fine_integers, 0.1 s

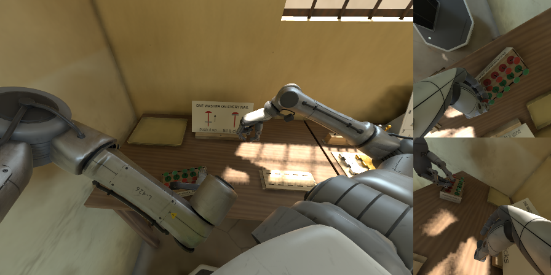R 419 -468 918, -8 8 -99, 72 70 0, 5, tips 17 36 122, 19 66 124, 7 47 80, -11 44 71. L 387 -215 914, 83 -48 -29, 24 -17 96, 6, tips 17 -39 135, 26 -62 135, 8 -60 136, -11 -46 60. Base. Head -34 43. Camera 122 -51 1384, 60 -41 -68, -57 -82 0
41880,-46780,91752,-11798,-28015,-669,486,1717,3552,12242,1857,6624,12401,719,4690,7979,-1067,4354,7141,38738,-21501,91421,16831,9402,7307,560,1662,-3912,13459,2587,-6179,13487,777,-6006,13584,-1111,-4627,5997,0,0,0,-6013,7502

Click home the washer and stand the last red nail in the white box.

41887,-46786,91748,-11797,-28013,-669,504,1714,3544,12239,1853,6623,12403,716,4714,7946,-1066,4354,7151,38868,-21632,91469,17641,9938,6829,672,1673,-3878,13455,2568,-6221,13543,776,-6106,13584,-1108,-4548,6062,-1,0,-2,-6009,7502
